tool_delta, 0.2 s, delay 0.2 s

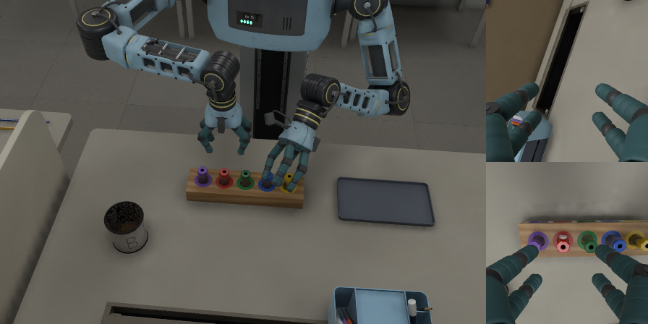R -40 878 823, 3 100 2, 100 -3 -9, 60, tips 19 -38 131, 19 38 131, -19 37 131, -19 -37 131. L 79 860 695, -43 58 -70, -26 66 70, 60, tips 18 38 131, 19 -38 131, -19 -38 131, -19 38 131. Base. Camera 1052, 0 75 66, 100 0 0

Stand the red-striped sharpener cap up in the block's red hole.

done
